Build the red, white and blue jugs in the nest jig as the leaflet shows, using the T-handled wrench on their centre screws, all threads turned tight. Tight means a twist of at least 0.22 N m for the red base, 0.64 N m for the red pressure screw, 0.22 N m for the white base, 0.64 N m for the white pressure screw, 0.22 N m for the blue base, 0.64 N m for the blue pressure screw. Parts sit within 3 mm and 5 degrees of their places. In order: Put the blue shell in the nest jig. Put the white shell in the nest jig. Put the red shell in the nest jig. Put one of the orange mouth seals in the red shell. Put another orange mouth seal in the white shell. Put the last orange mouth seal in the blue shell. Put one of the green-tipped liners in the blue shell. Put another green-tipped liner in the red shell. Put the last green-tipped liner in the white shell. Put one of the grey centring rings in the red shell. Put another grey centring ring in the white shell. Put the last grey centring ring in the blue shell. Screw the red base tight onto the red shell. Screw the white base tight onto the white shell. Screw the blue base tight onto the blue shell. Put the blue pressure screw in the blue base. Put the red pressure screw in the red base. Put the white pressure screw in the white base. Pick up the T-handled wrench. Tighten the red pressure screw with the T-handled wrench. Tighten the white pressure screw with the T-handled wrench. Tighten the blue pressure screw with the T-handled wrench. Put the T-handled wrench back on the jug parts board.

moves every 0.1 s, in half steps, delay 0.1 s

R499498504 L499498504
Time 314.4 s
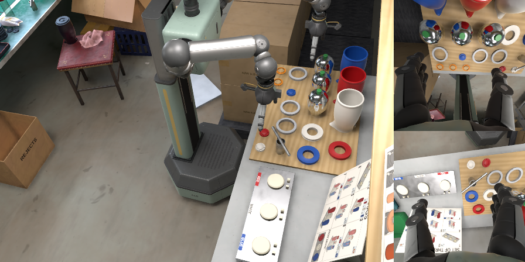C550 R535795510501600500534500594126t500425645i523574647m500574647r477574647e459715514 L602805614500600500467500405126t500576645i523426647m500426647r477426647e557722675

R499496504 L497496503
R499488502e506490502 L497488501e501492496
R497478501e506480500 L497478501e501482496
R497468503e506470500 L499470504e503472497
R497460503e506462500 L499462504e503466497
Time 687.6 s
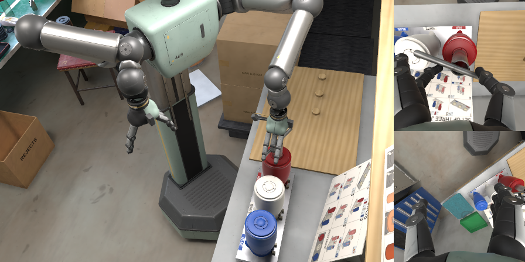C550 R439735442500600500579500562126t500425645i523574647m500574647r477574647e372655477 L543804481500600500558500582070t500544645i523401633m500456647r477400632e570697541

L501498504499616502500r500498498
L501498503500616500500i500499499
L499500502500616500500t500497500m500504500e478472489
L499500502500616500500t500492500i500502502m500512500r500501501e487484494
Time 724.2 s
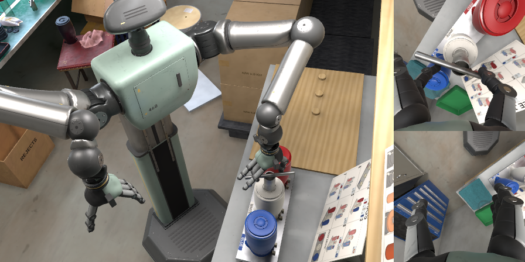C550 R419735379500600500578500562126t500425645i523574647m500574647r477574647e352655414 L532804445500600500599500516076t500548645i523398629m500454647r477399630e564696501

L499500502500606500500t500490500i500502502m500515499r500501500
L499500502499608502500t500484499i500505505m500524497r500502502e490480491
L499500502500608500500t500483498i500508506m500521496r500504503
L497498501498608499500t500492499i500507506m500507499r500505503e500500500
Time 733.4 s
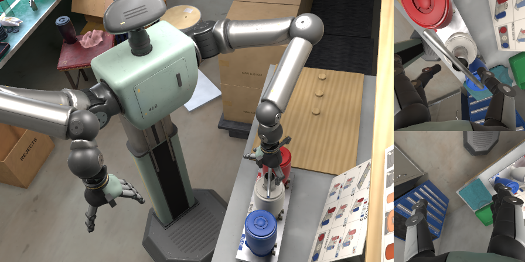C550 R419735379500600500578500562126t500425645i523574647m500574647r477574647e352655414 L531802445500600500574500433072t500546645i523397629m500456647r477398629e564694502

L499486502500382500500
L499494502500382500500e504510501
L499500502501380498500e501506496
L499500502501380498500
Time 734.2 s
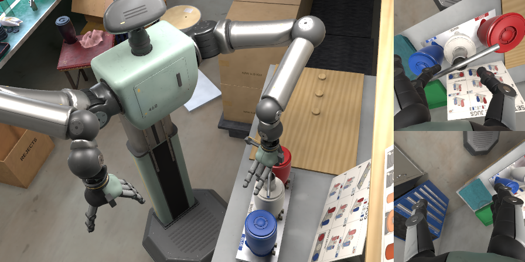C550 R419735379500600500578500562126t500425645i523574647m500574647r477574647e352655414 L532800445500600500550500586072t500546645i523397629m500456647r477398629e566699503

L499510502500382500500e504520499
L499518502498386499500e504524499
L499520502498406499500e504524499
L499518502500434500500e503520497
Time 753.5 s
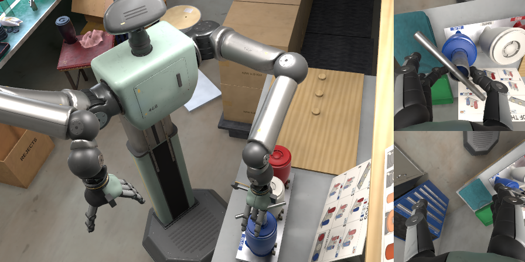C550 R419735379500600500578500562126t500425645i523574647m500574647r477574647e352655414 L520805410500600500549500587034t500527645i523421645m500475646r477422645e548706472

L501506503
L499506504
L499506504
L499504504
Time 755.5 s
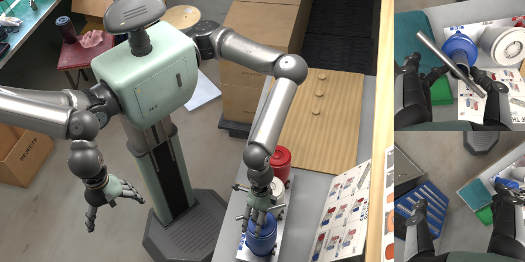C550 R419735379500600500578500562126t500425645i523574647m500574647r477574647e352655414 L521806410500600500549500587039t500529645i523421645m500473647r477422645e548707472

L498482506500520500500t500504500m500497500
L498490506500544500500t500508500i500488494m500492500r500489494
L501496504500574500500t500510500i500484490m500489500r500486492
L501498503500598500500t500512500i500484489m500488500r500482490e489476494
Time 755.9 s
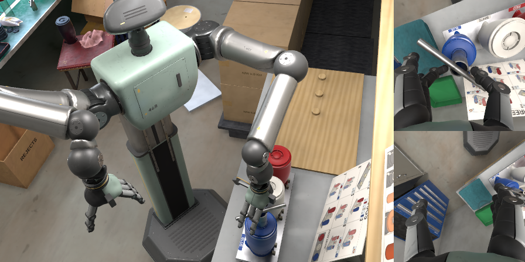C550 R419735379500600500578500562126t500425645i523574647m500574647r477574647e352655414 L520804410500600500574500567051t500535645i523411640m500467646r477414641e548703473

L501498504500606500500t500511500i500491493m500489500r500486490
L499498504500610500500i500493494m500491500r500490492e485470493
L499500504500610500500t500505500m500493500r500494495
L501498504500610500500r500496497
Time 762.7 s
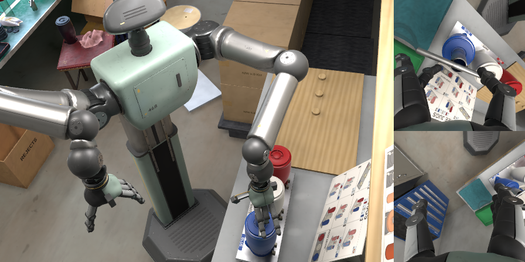C550 R419735379500600500578500562126t500425645i523574647m500574647r477574647e352655414 L520803410500600500459500591072t500546645i523404635m500456647r477397629e548705473

L499510504500462500500
hold
L499498504498498499500
hold
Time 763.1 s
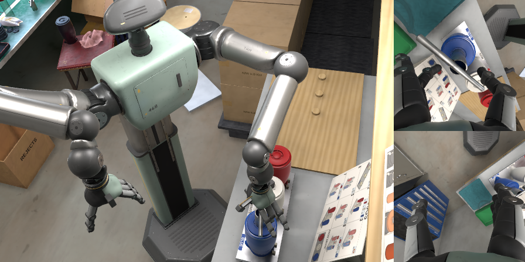C550 R419735379500600500578500562126t500425645i523574647m500574647r477574647e352655414 L520804410500600500444500583072t500546645i523404635m500456647r477397629e548705473

L501498503
L501498503500504500500
L501500503500522500500
L501500504500546500500
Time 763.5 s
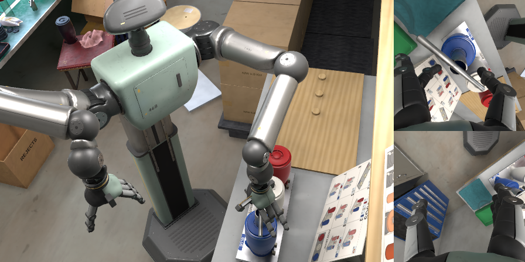C550 R419735379500600500578500562126t500425645i523574647m500574647r477574647e352655414 L520804410500600500449500586072t500546645i523404635m500456647r477397629e548705473

L501500504500578500500
L499498504500604500500e486474491
L499498504500614500500
L499498504500618500500e483468493
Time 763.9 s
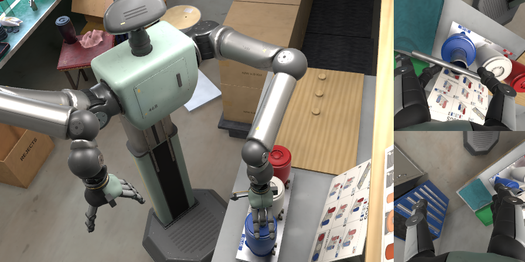C550 R419735379500600500578500562126t500425645i523574647m500574647r477574647e352655414 L520804410500600500517500598072t500546645i523404635m500456647r477397629e546700472

L499500504500618500500m500500499
L501500504500620500500e482470492
L501500504500618500500
L501498504500618500500m500499500e478470491
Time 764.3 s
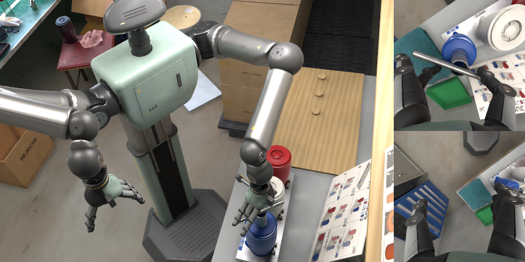C550 R419735379500600500578500562126t500425645i523574647m500574647r477574647e352655414 L520804410500600500587500549072t500546645i523404635m500456646r477397629e543693471

L501498504499620502500
L501498504499620502500e474472490
L501498504500618500500
L501498504500618500500
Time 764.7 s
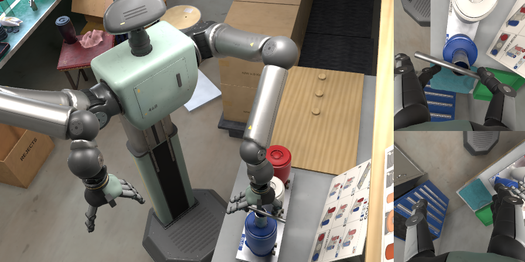C550 R419735379500600500578500562126t500425645i523574647m500574647r477574647e352655414 L520804410500600500593500462072t500546645i523404635m500456646r477397629e537686469

L501500504500616500500e482484492
L501500504500612500500e495500496
L499498504500594500500e512516502
L499498502499570502500e523528505
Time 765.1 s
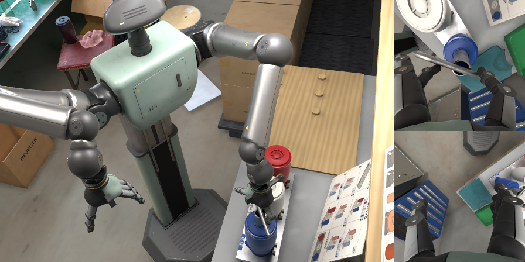C550 R419735379500600500578500562126t500425645i523574647m500574647r477574647e352655414 L520804410500600500537500407072t500546645i523404635m500456646r477397629e536686469

L499498502499522502500e531540508
L501496503498472499500
L499488502499428497500
L499480504501400498500
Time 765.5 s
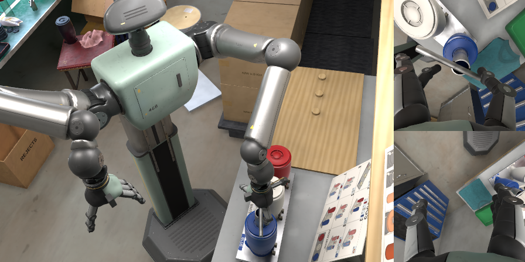C550 R419735379500600500578500562126t500425645i523574647m500574647r477574647e352655414 L520804410500600500549500413072t500546645i523404635m500456646r477397629e542692471

L499478504500384500500
L501480504500382500500
L503486503500382500500
L501494503500382500500e506518500
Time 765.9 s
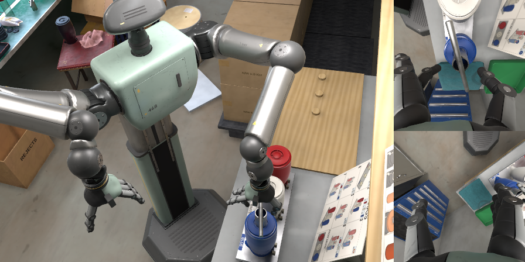C550 R419735379500600500578500562126t500425645i523574647m500574647r477574647e352655414 L520800410500600500598500482072t500546645i523404635m500456646r477397629e546697473

L499498502500382500500
L497498501500382500500
L499500504500382500500e508528501
L501498504500380500500e501508498
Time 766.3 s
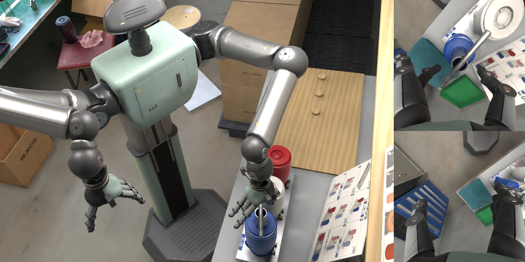C550 R419735379500600500578500562126t500425645i523574647m500574647r477574647e352655414 L520800410500600500575500566072t500546645i523404635m500456646r477397629e548702473

L501498504500382500500e499504497
L499498502500384500500e497498497
L501508503500382500500e499506497
L501516503498384499500e501522496
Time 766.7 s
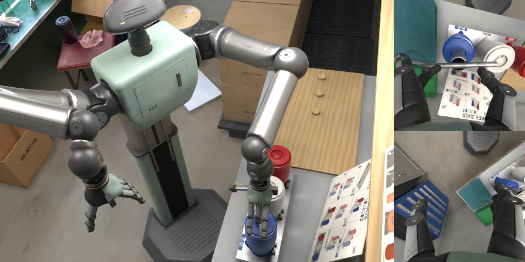C550 R419735379500600500578500562126t500425645i523574647m500574647r477574647e352655414 L520800410500600500497500600072t500546645i523404635m500456646r477397629e548702473

L501522504500402500500e501520496
L499518504500428500500e497510495
L499512504500460500500
L499504504500486500500
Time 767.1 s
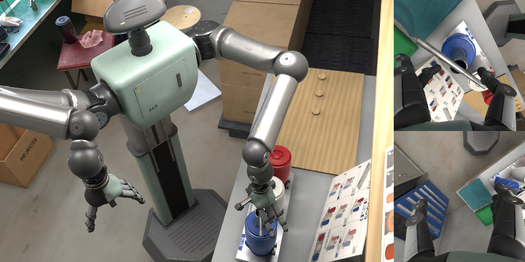C550 R419735379500600500578500562126t500425645i523574647m500574647r477574647e352655414 L520804410500600500445500583072t500546645i523404635m500456646r477397629e548705473

hold
hold
L501498504498524499500
L501500504500552500500
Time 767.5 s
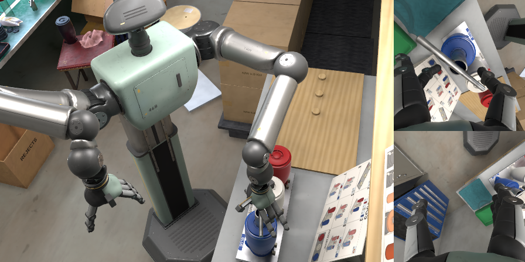C550 R419735379500600500578500562126t500425645i523574647m500574647r477574647e352655414 L520804410500600500450500586072t500546645i523404635m500456646r477397629e548705473

L501500504500582500500e491480495
L499498502500604500500
L499498504500616500500
L499500504499620502500e485470493
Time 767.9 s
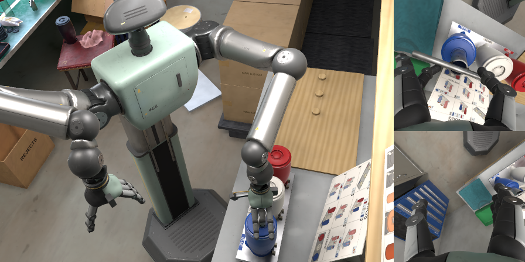C550 R419735379500600500578500562126t500425645i523574647m500574647r477574647e352655414 L520805410500600500519500598073t500546645i523404635m500456646r477397629e546700472

L501500504499618502500m500501500
L501498504500618500500
L501498504500618500500e478470491
L501498504500620500500m500501501
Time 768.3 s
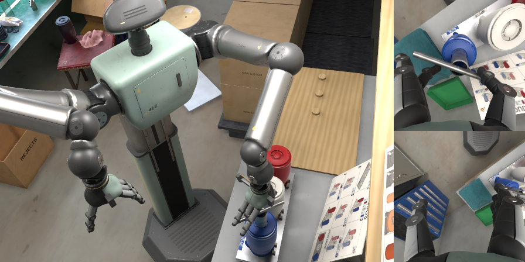C550 R419735379500600500578500562126t500425645i523574647m500574647r477574647e352655414 L520805410500600500588500547072t500546645i523404635m500456646r477397629e542693471

L499498504500620500500
L501500504500620500500e474470490
L501500504500618500500
L501498504500618500500
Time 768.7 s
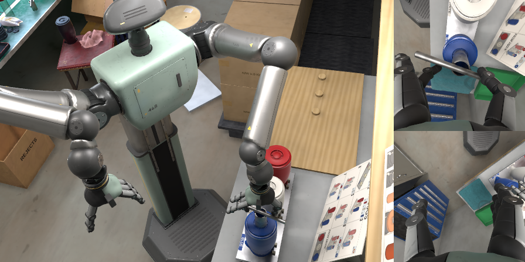C550 R419735379500600500578500562126t500425645i523574647m500574647r477574647e352655414 L520805410500600500592500460072t500546645i523404635m500456647r477397629e537686469

L501498504499616502500m500499500e485486495
L501498503499610502500e498500499
L501500504500592500500e514518502
L499500504498564499500e523530505
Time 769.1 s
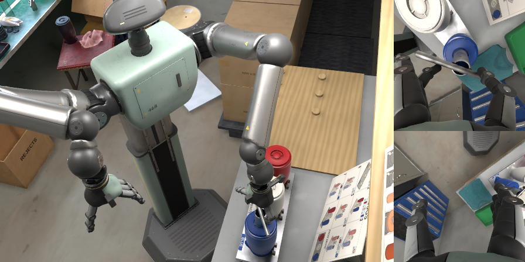C550 R419735379500600500578500562126t500425645i523574647m500574647r477574647e352655414 L520805410500600500536500407072t500546645i523404635m500456647r477397629e536686469

L499498502498518499500e531540508
L499494502500468500500
L499486502500424500500
L499480502500396500500
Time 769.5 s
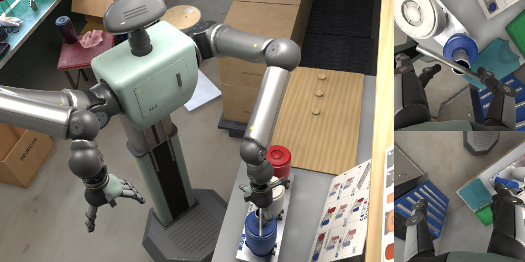C550 R419735379500600500578500562126t500425645i523574647m500574647r477574647e352655414 L520804410500600500551500414072t500546645i523404635m500456647r477397629e542692471

L501478504500384500500
L501480504500382500500
L501488503500382500500
L501494503500380500500e504516499
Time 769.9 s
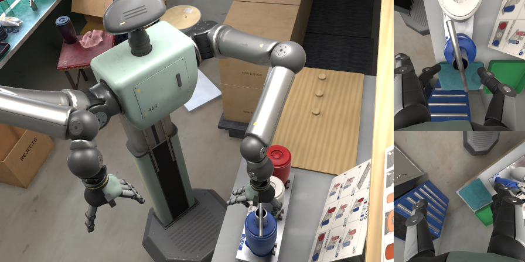C550 R419735379500600500578500562126t500425645i523574647m500574647r477574647e352655414 L520800410500600500599500484072t500546645i523404635m500456647r477397629e546698473

L501498503500380500500
L499498504500382500500
L499500504500382500500e508528501
L499498504500382500500e497508495
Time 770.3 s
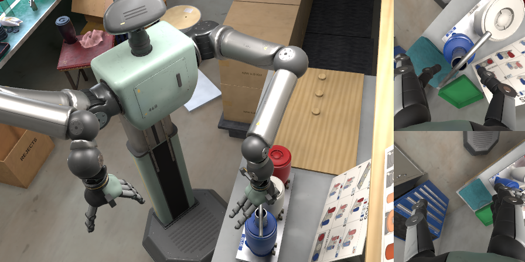C550 R419735379500600500578500562126t500425645i523574647m500574647r477574647e352655414 L520800410500600500574500567072t500546645i523404635m500456647r477397629e548702474

L501498504500382500500e499504497
L499498502500382500500e497500497
L499508502500382500500e497508495
L499516502500384500500e503526497
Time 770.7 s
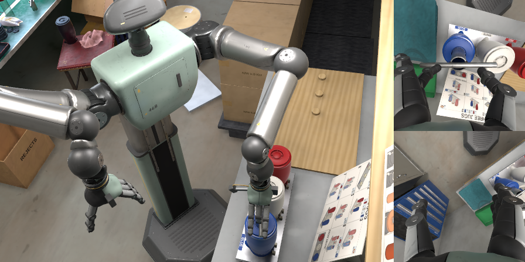C550 R419735379500600500578500562126t500425645i523574647m500574647r477574647e352655414 L520801410500600500494500600072t500546645i523404635m500456647r477397629e548703473

L501522504500406500500e499516496
L501520504500432500500e495504494
L501510504498462499500e499506497
hold
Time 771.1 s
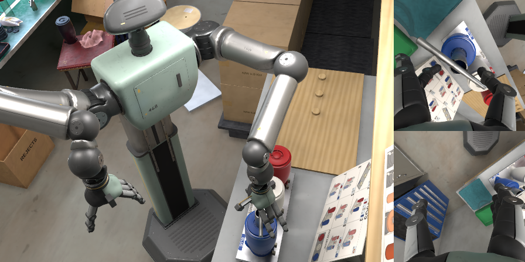C550 R419735379500600500578500562126t500425645i523574647m500574647r477574647e352655414 L520805410500600500444500583072t500546645i523404635m500456647r477397629e548705473

hold
hold
L499498502500524500500
L499500502500552500500
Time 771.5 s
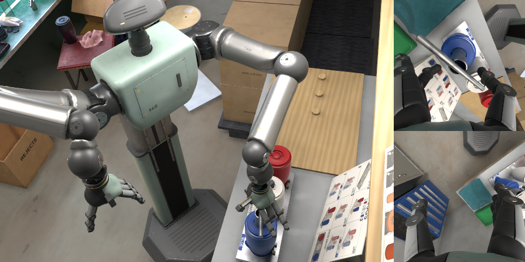C550 R419735379500600500578500562126t500425645i523574647m500574647r477574647e352655414 L520805410500600500449500586072t500546645i523404635m500456647r477397629e548705473

L501500503500582500500
L499498504500606500500e487472494
L498498506500616500500
L499498504500618500500m500501499e483468493
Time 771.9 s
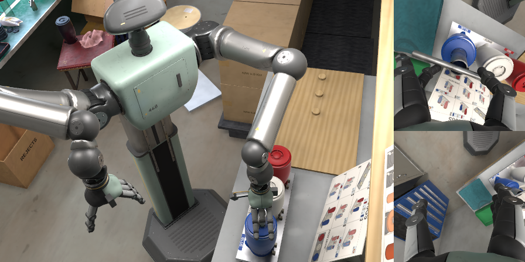C550 R419735379500600500578500562126t500425645i523574647m500574647r477574647e352655414 L520805410500600500520500598073t500546645i523404635m500455647r477397629e546700472

L501500504500618500500
L501500504500618500500
L501500504500618500500e480470491
L501498504500620500500
